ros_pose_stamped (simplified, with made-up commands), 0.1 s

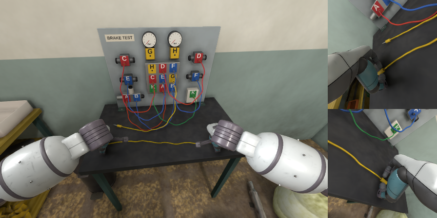R 664 -284 2, 3 -29 -96, 99 -10 6, 10, tips 24 37 133, 26 80 135, 8 54 93. L 673 285 2, -3 29 -96, -96 -27 -5, 10, tips 24 -37 133, 26 -80 135, 8 -55 92. Base. Head -3 38. Camera 255 -4 557, 79 -3 -62, -4 -100 0
right_pose: {position: {x: 0.6643, y: -0.2844, z: 0.0015}, orientation: {x: 0.735, y: 0.662, z: -0.088, w: 0.118}}
right_gripper: {position: 0.0095}
right_thumb: {thumb_x: 0.0239, thumb_y: 0.0371, thumb_z: 0.1331}
right_index: {index_x: 0.0260, index_y: 0.0797, index_z: 0.1352}
right_middle: {middle_x: 0.0084, middle_y: 0.0542, middle_z: 0.0928}
left_pose: {position: {x: 0.6728, y: 0.2854, z: 0.0018}, orientation: {x: -0.791, y: 0.594, z: 0.098, w: 0.108}}
left_gripper: {position: 0.0102}
left_thumb: {thumb_x: 0.0238, thumb_y: -0.0367, thumb_z: 0.1329}
left_index: {index_x: 0.0259, index_y: -0.0799, index_z: 0.1353}
left_middle: {middle_x: 0.0083, middle_y: -0.0547, middle_z: 0.0924}
base: {forward: 0.0000, left: 0.0000, turn_left: 0.000}
head: {pan: -0.044, tilt: 0.665}

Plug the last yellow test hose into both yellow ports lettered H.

right_pose: {position: {x: 0.6639, y: -0.2849, z: -0.0005}, orientation: {x: 0.735, y: 0.662, z: -0.088, w: 0.118}}
right_gripper: {position: 0.0096}
right_thumb: {thumb_x: 0.0241, thumb_y: 0.0370, thumb_z: 0.1334}
right_index: {index_x: 0.0262, index_y: 0.0798, index_z: 0.1352}
right_middle: {middle_x: 0.0084, middle_y: 0.0545, middle_z: 0.0921}
left_pose: {position: {x: 0.6729, y: 0.2849, z: 0.0001}, orientation: {x: -0.791, y: 0.595, z: 0.095, w: 0.108}}
left_gripper: {position: 0.0101}
left_thumb: {thumb_x: 0.0238, thumb_y: -0.0364, thumb_z: 0.1332}
left_index: {index_x: 0.0258, index_y: -0.0797, index_z: 0.1353}
left_middle: {middle_x: 0.0084, middle_y: -0.0545, middle_z: 0.0927}
